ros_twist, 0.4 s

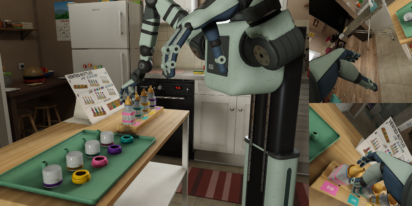R 350 -483 149, -1 1 -100, 73 -68 -1, 43, tips 12 11 105, 20 67 105, 6 68 105, -8 34 54. L 386 408 395, 0 0 -100, -100 0 0, 81, tips 13 10 103, 18 -89 104, 3 -90 105, -11 -90 102. Base. Camera 571 820 442, -26 -94 -23, -96 27 -1

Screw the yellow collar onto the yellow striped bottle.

right_twist: {linear: {x: 0.040, y: 0.075, z: 0.093}, angular: {x: 0.00, y: -0.01, z: 0.25}}
right_gripper: {position: 0.073}
right_thumb: {thumb_x: 0.000, thumb_y: -0.026, thumb_z: 0.000}
right_index: {index_x: 0.000, index_y: 0.023, index_z: 0.002}
right_middle: {middle_x: 0.000, middle_y: 0.018, middle_z: 0.001}
right_ring: {ring_x: 0.000, ring_y: 0.000, ring_z: 0.000}
left_twist: {linear: {x: 0.000, y: -0.001, z: 0.000}, angular: {x: 0.00, y: 0.00, z: 0.00}}
left_gripper: {position: 0.081}
left_thumb: {thumb_x: 0.000, thumb_y: 0.000, thumb_z: 0.000}
left_index: {index_x: 0.000, index_y: 0.000, index_z: 0.000}
left_middle: {middle_x: 0.000, middle_y: 0.000, middle_z: 0.000}
left_ring: {ring_x: 0.000, ring_y: 0.000, ring_z: 0.000}
cmd_vel: {linear: {x: 0.000, y: 0.000}, angular: {z: 0.000}}
